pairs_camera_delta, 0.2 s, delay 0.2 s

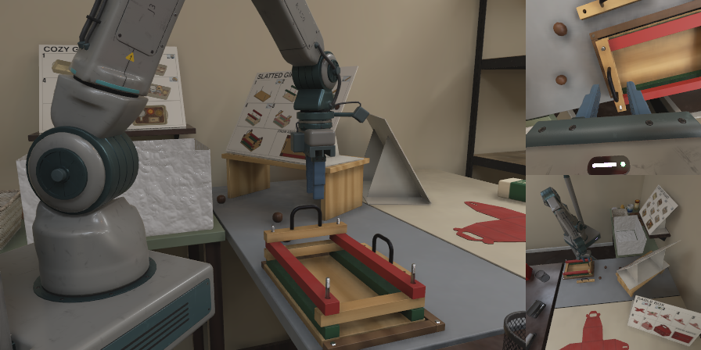R 102 29 799, 2 98 20, 12 20 -97, 40. Base. Camera 350, -2 -98 -20

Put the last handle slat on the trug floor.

position x=+55 y=+10 z=+3 rotation rx=+0.2 ry=+27.8 rz=+5.8 grip=+6 | base forward=+0 left=+0 turn_left=+0.0
